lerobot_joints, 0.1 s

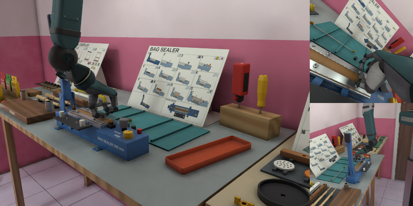R joints 55 83 108 -50 5, 325 -346 868, 6 -1 -100, 52 -85 4, 1, tips 12 35 106, 24 58 108, 6 44 70. Torso joints 936. Base. Camera -498 -459 1138, 96 -5 -26, -6 -100 -1
{"j1.pos": 54.9, "j2.pos": 82.6, "j3.pos": 108.0, "j4.pos": -49.9, "j5.pos": 4.7, "grip.pos": 1, "thumb_x.pos": 12.1, "thumb_y.pos": 35.0, "thumb_z.pos": 105.7, "index_x.pos": 24.4, "index_y.pos": 57.9, "index_z.pos": 107.7, "middle_x.pos": 6.2, "middle_y.pos": 44.0, "middle_z.pos": 70.0, "t1.pos": 935.7, "forward.pos": 0.0, "left.pos": 0.0, "turn_left.pos": 0.0}

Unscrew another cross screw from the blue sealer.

{"j1.pos": 54.9, "j2.pos": 82.6, "j3.pos": 108.0, "j4.pos": -49.8, "j5.pos": 4.7, "grip.pos": 3, "thumb_x.pos": 18.6, "thumb_y.pos": 34.5, "thumb_z.pos": 105.2, "index_x.pos": 18.8, "index_y.pos": 57.9, "index_z.pos": 107.2, "middle_x.pos": 6.1, "middle_y.pos": 44.1, "middle_z.pos": 69.6, "t1.pos": 935.7, "forward.pos": 0.0, "left.pos": 0.0, "turn_left.pos": 0.0}
